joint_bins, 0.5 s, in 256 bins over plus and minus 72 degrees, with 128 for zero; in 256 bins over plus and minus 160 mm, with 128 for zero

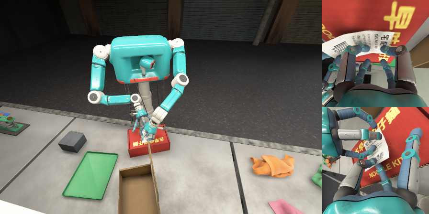R joints 29 22 -68 106 -13 -73 -102, 438 -46 897, 76 18 -62, -63 -1 -78, 0, tips 0 -5 123, 87 0 116, 0 6 124, -88 0 116. L joints 62 4 -59 41 81 -62 -97, 511 -60 886, -5 -47 -88, 69 62 -37, 37, tips 0 24 122, 26 0 123, 0 -26 123, -26 0 123. Torso joints 570. Base. Camera 1130 -77 1619, -77 16 -62, 21 98 -1

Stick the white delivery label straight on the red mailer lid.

128 128 128 130 128 127 128 20 128 121 129 129 128 128 128 138 130 129 128 129 128 128 128 128 128 128 128 92 128 130 129 129 128 129 128 128 128 128 128 128 128 128 128 128
